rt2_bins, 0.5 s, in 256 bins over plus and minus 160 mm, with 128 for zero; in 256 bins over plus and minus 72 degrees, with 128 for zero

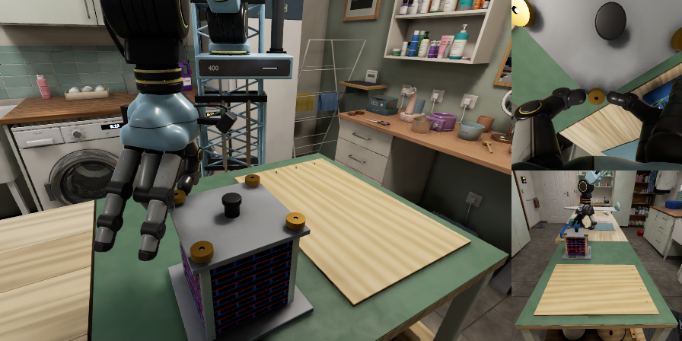R 831 -83 175, 0 0 -100, 95 -30 0, 33, tips 0 -29 157, 30 124 157, 0 27 160, -30 124 157. Base. Camera 1213 17 413, -89 7 -44, 7 100 1

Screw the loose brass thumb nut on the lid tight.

0 128 128 128 128 128 128 215 128 132 128 128 128 128 128 125 129 128 128 128 128 128 128
